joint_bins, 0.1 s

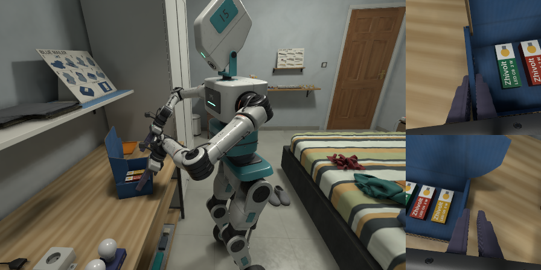R joints 73 61 -92 128 36 -71 78, 497 -237 126, 61 -1 -79, -2 -100 -1, 14. L joints 65 21 -90 100 30 -78 81, 532 29 53, 57 -4 -82, -8 -100 0, 9. Torso joints 381. Base. Camera 461 860 616, -27 -89 -37, -95 31 -3

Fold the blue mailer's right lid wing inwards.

130 137 130 122 132 143 113 5 128 128 128 128 128 128 128 0 128 128 128 128
